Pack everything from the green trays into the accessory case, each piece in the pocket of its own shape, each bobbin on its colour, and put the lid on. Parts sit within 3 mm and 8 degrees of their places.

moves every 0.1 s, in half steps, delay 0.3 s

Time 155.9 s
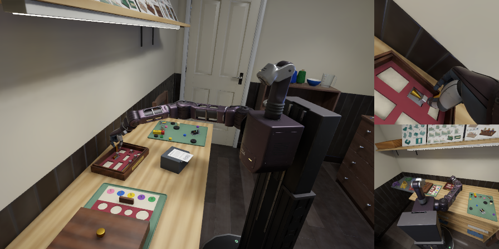C524 R418653493499600501404498529012t513522605i513558606m505536564r492534555l482533550e505601510

Rm502525502
Rm501511499
Rm501506500
hold
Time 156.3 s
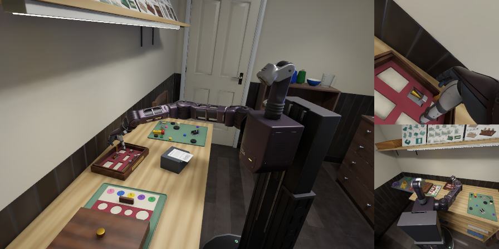C524 R418653493499600501404498529078t513492604i517587605m504579606r492534555l482533550e505601510

hold
R513498517500508500500t500507501i500496501m500494500
R526498541500518500500t500517501i500488501m500488500
R542498569499530502500t500516501i500487501m500488500
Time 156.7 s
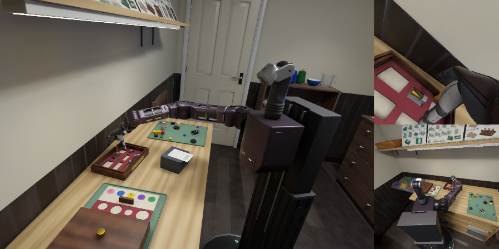C524 R418653493499600501404498529081t513489603i520589604m505590605r492534555l482533550e505601510

R551498585499536502500t500513500i500489500m500488500
R557498593500540500500t500512500i500490500m500488500
R558498596499542497500t500507500i500489500m500488500
R558498596499542497500i500501500m500499500e541490554
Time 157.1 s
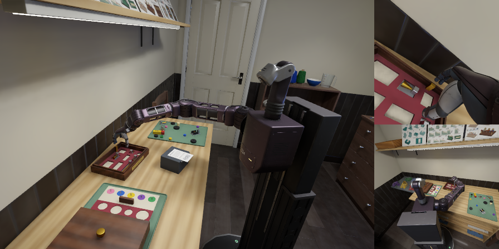C524 R424653503498600501410498543060t513504604i520577606m505578605r492534555l482533550e508600516

R558498596500542500500t500508500i500499500m500499500r500500499l500500499
R557498593500542500500t500501500i500498500m500499500r500500501l501500500
R556498595500542500500t500504499i499493499m500495499r500500499l500500499
R556498595498542499500t500499500i500497500m500496500r500500501l500500501
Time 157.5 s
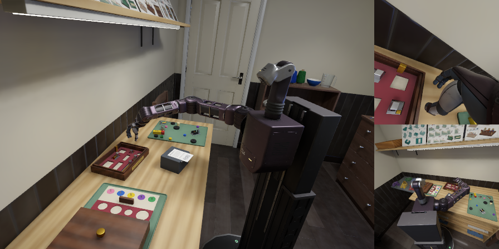C524 R435653522499600501425499566044t513513604i520570606m505569605r492534555l482533550e516599528

R558498596500542500500t500503500m500499500
R558498596501542498500t500506500i500498500m500498500r500500499l500500499
R557498593501542498500t500501500i500498500m500499500r500501500l501500500
R554500590498542499500t500497500
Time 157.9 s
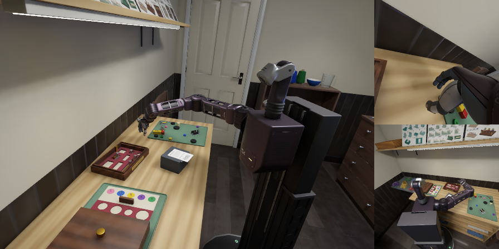C524 R446653541499600500447499585036t513516604i520565605m505565605r492533555l482533550e524598537

R550502584500542500500r500500501l500500501
R545504574500540500500e509494510
R538506562500536500500e501492504
R528510548500526500500
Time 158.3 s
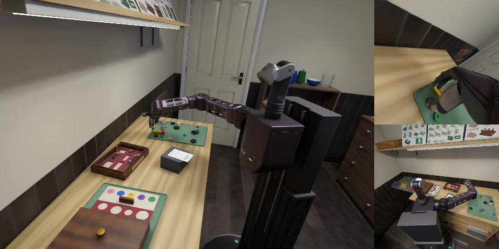C524 R457653559499600500473500596034t513517604i520564606m505564605r492534555l483533550e531598542

R522514535501516498500
R513514519
R507510504
hold
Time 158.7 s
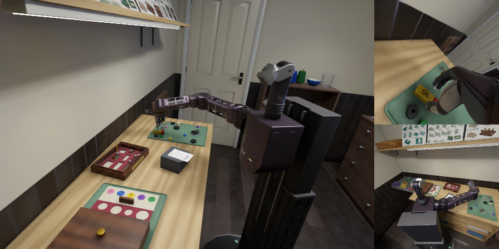C524 R464655571499600500495500600036t513515604i520564606m505564605r492534556l482533550e533597544

R501502496
hold
R501500498
hold
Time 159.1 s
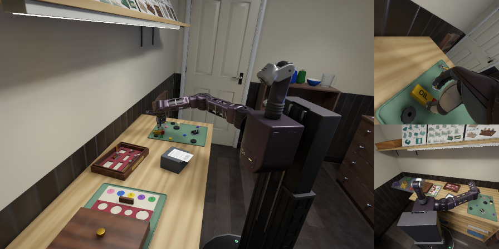C524 R465657573500600500497500600036t513515604i520564606m505564605r492534556l482533550e533598544

hold
R503516499
R503534499499502502500t500503500i500497500m500497500
R503544499t500504500m500498500r500500499
R501538498t500502500m500497500r500500499
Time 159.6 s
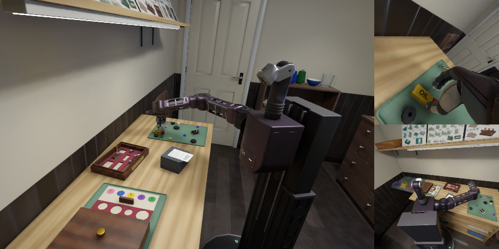C524 R465657573500600500497500600036t513515604i520564606m505564605r492534556l482533550e533598544

R501522498t500504500i500497500
Rt500500501i500499500r500500501
Rt500499500r500500501
Rt500504500i500494500m500496500
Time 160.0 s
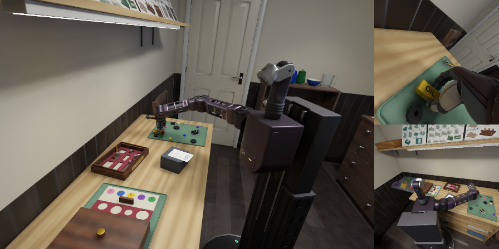C524 R465666573499600500498500600030t513518604i520561606m505562605r492534555l482533550e531601543

Rt500506500
Rt500505500i500494500m500496500
Rt500499500i500499500m500496501
Rt500499499i500499499m500495500
Rt500505499i499495499m500499500
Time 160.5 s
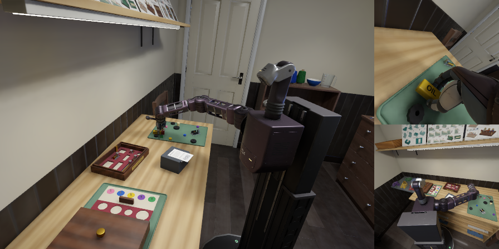C524 R465666573499600500498500600024t513520605i520556606m505558605r492534556l482533550e531601542

Rt501512497i499494498m500499498r500500498l500500499
Rt501518496i499492498m500497498l501500498
R501494498i499492498m500495498r500500497
R501474496502496501500t502515496i499491498l501501498
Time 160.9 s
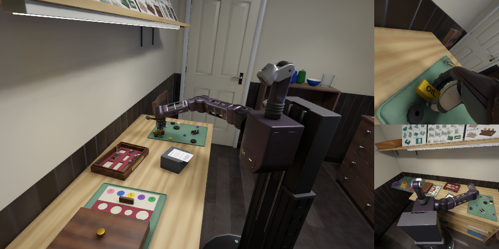C524 R465666573499600500498500600023t512519605i520555606m505556606r492534556l482533550e531601542

R497450490502490501500r500500498l501500498
R485434470504478501500i499490497r500500498
R470432445506468502500r500500498l500500498
R455448421506462502500
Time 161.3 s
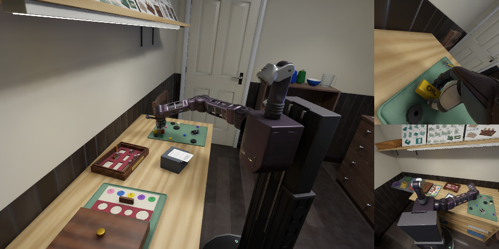C524 R465663573499600500496500600021t512522604i520555606m506557605r492534553l483533548e532601543

R447468406506462500500r500500498l500500498
R440486397506464502500e465496473
R439494395506466502500t503515496r500500498l500500498e457496466
R441500393504466501500e452500461
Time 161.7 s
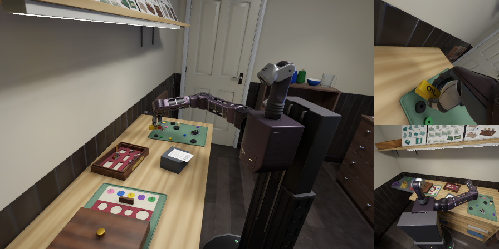C524 R458652562498600503475496597021t512522604i521555606m506556605r492534551l482533546e533597544

R444500392504466501500e455502459
R449498390506466502500r500501499l500501499e457500458
R454498387505466504500
R458498387505466504500
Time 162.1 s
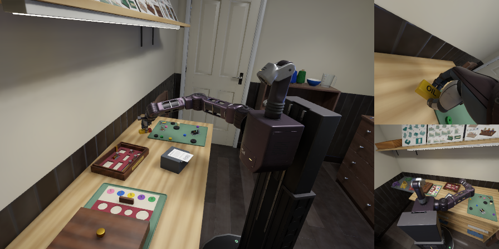C524 R446651541496600506453493588021t512522604i521555606m506556605r492533549l482533544e525597538

R463498386504466501500
R468498383504466501500r499501499l500501500
R475498382504466501500
R480498379505466504500e470498452
